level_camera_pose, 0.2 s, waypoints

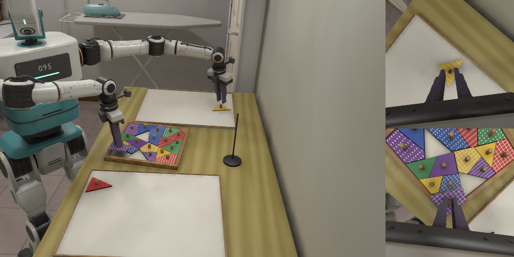R -274 764 1166, 10 99 6, 55 0 -83, 12. L 181 766 1616, 15 98 15, 71 0 -70, 24. Base. Camera 832, 2 51 86, 100 -4 0
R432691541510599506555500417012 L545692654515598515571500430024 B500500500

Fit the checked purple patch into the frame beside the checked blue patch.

R432691541510599506555500417000 L545691654516598516571500430024
